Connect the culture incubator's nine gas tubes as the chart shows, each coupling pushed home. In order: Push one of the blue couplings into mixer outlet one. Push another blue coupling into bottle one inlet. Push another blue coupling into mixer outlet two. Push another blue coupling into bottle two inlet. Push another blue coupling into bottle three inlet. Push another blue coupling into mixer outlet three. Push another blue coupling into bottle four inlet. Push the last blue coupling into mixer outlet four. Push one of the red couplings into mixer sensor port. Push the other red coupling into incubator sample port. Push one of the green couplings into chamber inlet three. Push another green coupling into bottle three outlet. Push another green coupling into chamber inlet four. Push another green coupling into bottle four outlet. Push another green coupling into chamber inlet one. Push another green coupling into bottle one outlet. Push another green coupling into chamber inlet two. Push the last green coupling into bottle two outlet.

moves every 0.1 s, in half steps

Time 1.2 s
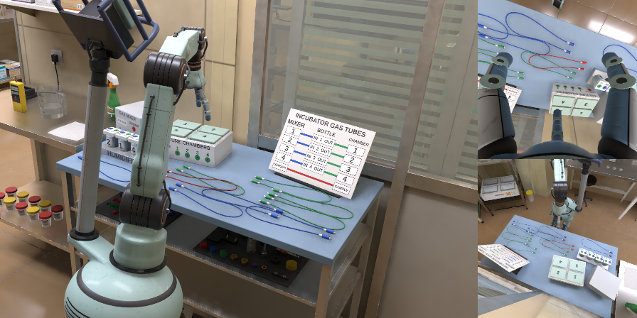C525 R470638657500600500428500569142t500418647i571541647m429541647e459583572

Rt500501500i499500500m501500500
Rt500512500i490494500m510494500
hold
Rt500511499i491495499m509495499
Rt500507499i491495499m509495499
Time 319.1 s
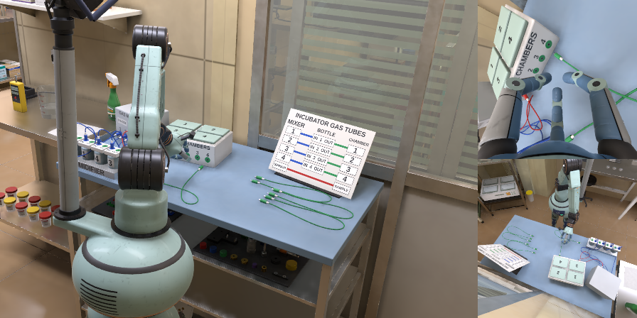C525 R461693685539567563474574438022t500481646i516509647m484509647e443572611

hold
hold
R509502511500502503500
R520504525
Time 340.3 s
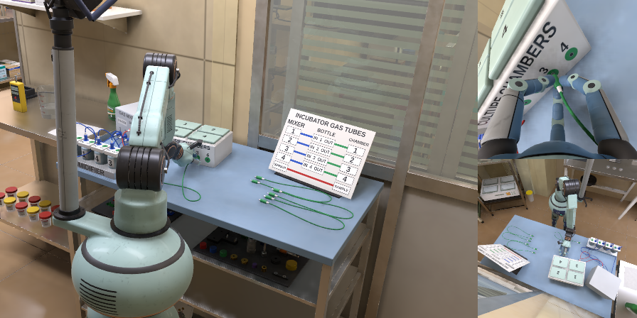C525 R469709711539551576499583445007t500487644i509506645m491507646e447597631

R506506511t500514493
R507508513
R509508514
R509508514
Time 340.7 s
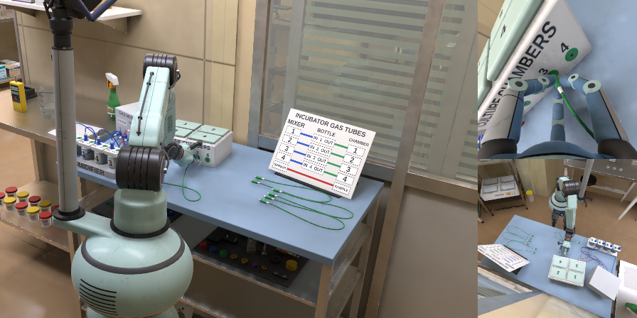C525 R470709712539551577499584445007t500488644i509507645m491507646e447598632

R510506516
R509506517t500512494
R510506518t500514492i478484483m524483481
R510506521
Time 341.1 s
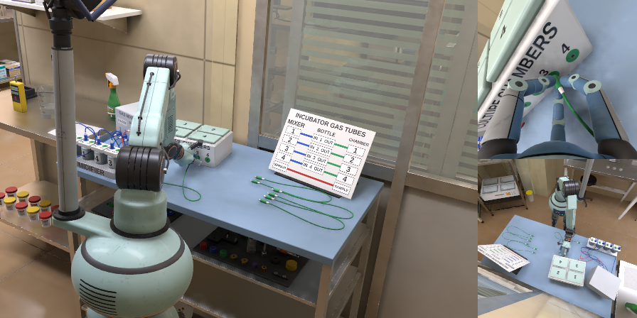C525 R470709713539551577499584445007t500488643i509508645m491508646e448598632

R509506517
hold
hold
R506504511t500513494i479486485m523485483
R504504504t500511495i481487486m521486485
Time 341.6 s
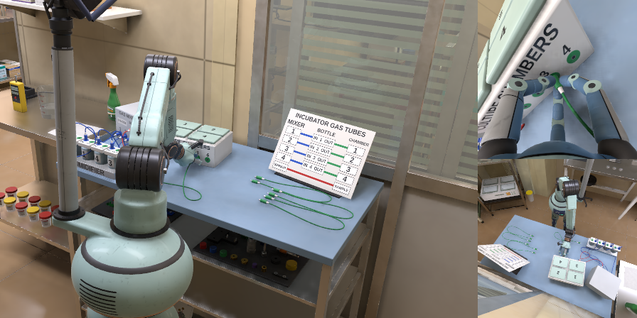C525 R470710713539551576499583445007t500488643i509507645m491507646e448598632

R501502499t500510496i482488488m519487487
R499502496t500510496i483489489m518488488
Rt500510495i484490490m518489488
R500502497t500510495i484491490m517490489
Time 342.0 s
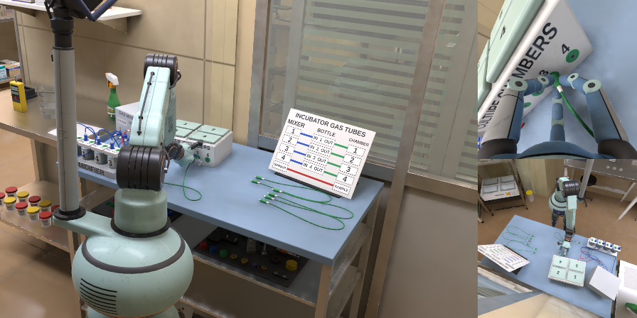C525 R470710713540551577499584445008t500487644i510506645m490506646e447598632

Ri485492490
Rt500510495i485492491m516491490
Rt500507497i489494494m512493493
R501502501t500503499i496498498m504498498
Rt500499500i501500500m499501500
R501502501t500497500i503502500m497502500
Rt500495500i504502500m496502500
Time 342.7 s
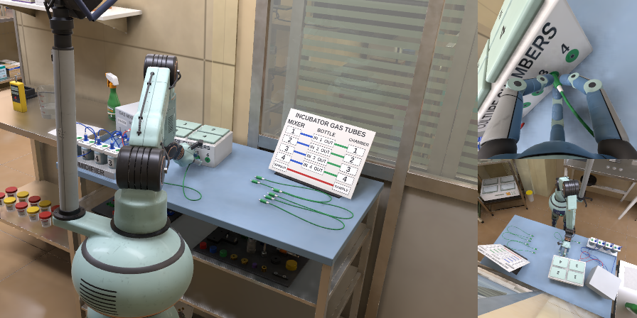C525 R470710712540551576499584445012t500485644i512507646m488507647e447598632

hold
R499500499
R497498494t500497501i501501500
R496496490
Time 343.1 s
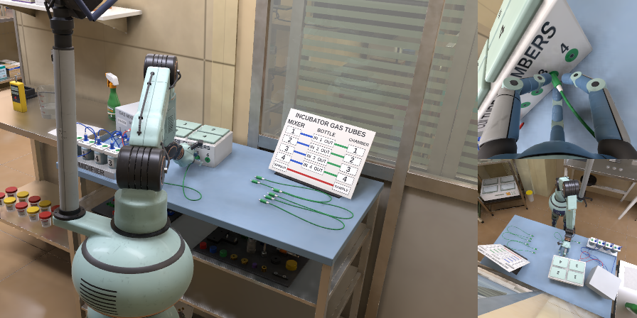C525 R470710712540551576499583445019t500481645i515508646m486509647e447597632

R491492486t500500501i503502500m496502500
R490486485t500500501i504502500
R489476486t500499501
R487468490i502501501m498501500
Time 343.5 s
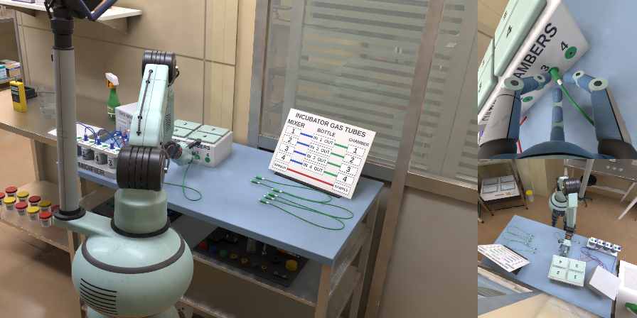C525 R468706709539551576499584445024t500480646i518510646m482510647e446594630

R486468489492492500500
R484466490483482497500
R480462489476474496500
R470460485473470496500
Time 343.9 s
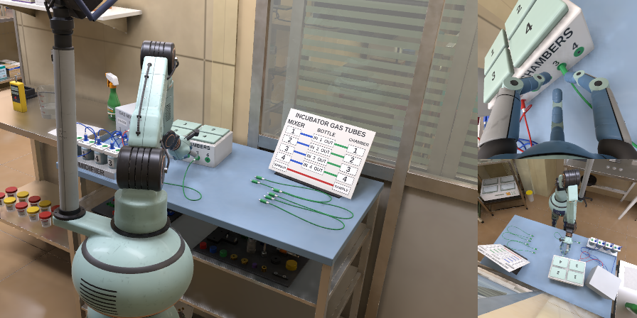C525 R464699707532559575507577437026t500479646i519511647m481511647e447584623

R456464476470464496500
R443474466466458497500
R435484461465454499500
R430492457466454500500
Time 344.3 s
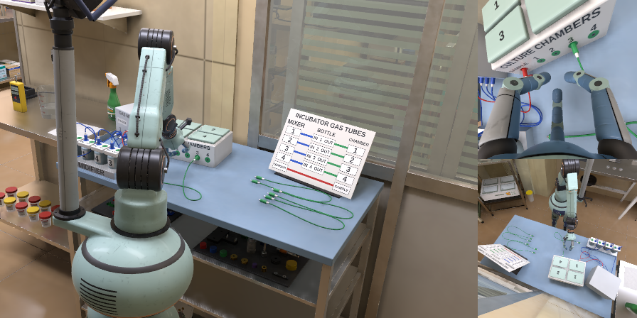C525 R452694700513574566530560426026t500479646i519511647m481511647e447574613

R428498454469454500500
R432504452469454500500
R433508454467454502500
R438514458469454503500t500503501i497498500m503498500
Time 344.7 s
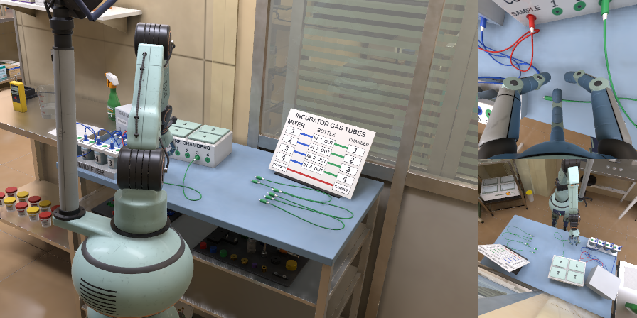C525 R437695689494588548555543429026t500479646i518511647m481511647e445570608

R446524466472452503500t500502499i495497498m505497498
R457532475473454502500t500503500i497498500m503498500
R469538480476458502500t500504499i494497498m505497498
R480536486480464503500t500499501i501500501m499501501
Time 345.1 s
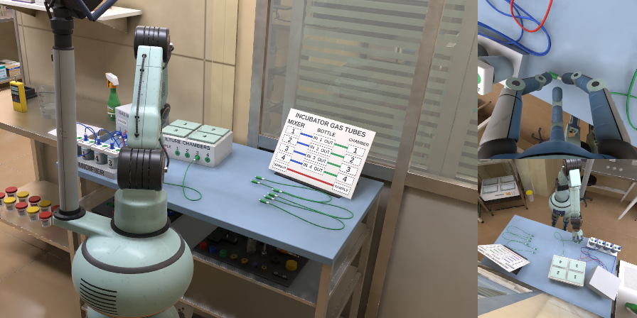C525 R427701682481595526577530444018t500482646i514508646m485508646e444574613

R486532489484470502500t500504498i494497497m506497497
R489526492487478501500t500499501i502501501m498501501
R493520493490484501500
R496512496496488501500
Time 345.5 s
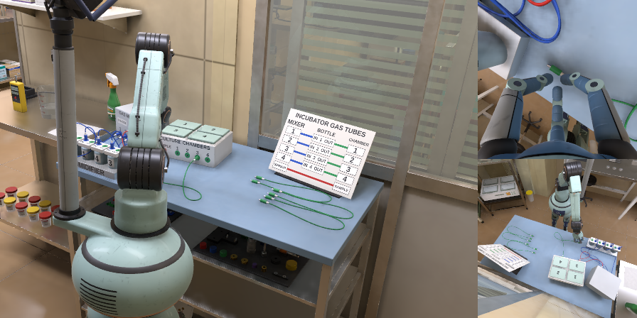C525 R424707679477597512586526456016t500483646i513508646m486508646e444579618

R497506497499494501500i502501501
hold
hold
hold
R500504503
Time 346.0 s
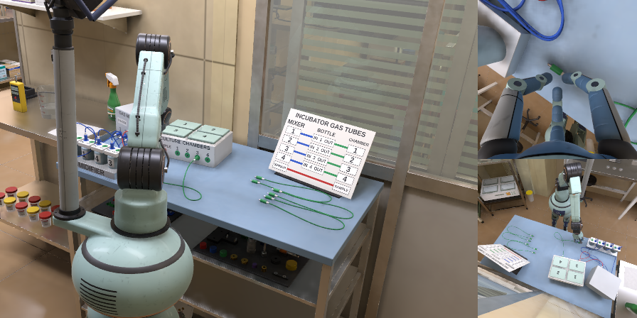C525 R424708679476596511587526458019t500482647i515509647m485509646e444580619

R497508506
R497510506
R497510506
R497510506
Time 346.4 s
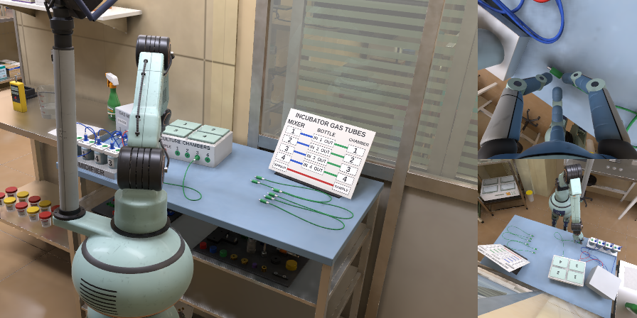C525 R424710680476596511587526458019t500482647i515509647m485509646e444581620

R497510506
R497508506
R497508506
R499508504
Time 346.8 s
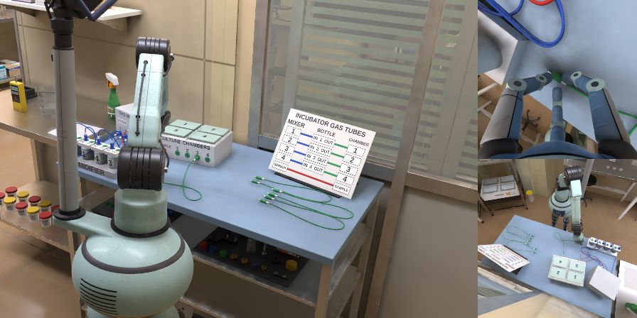C525 R423712681476596511587526458019t500482647i515509647m485509646e443583622

R500508500
R500506500
R500506500
R500508500
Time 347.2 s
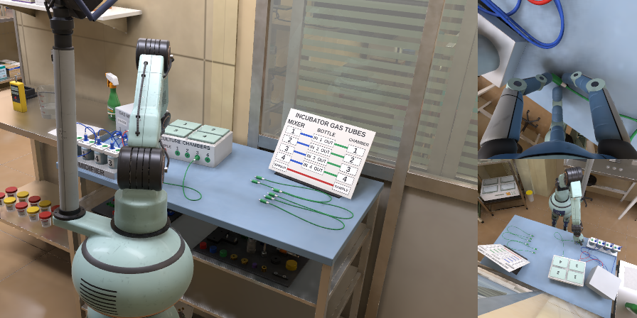C525 R423713682476596511587526458019t500482647i515509647m485509646e443584623

R500508500
R500506500
R500500500
hold
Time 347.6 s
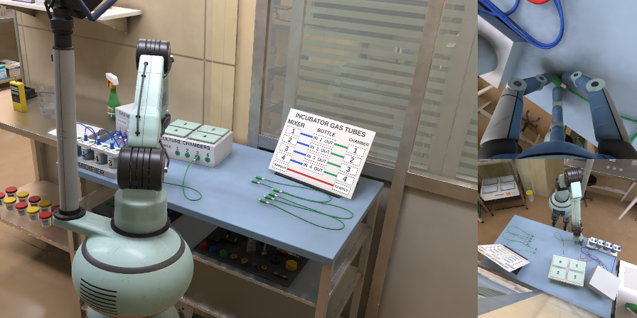C525 R423714682476596511587526458019t500482647i515509647m485509646e443584623

hold
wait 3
R500504500t500499500
R499508499
hold
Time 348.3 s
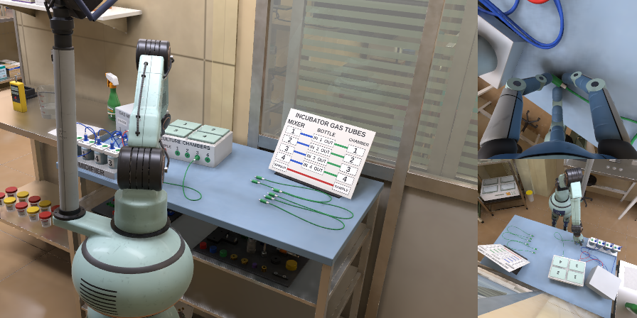C525 R423714682476596511587527458019t500482646i515509647m485509646e443585623

hold
R499506501499500499500
R496506501
hold
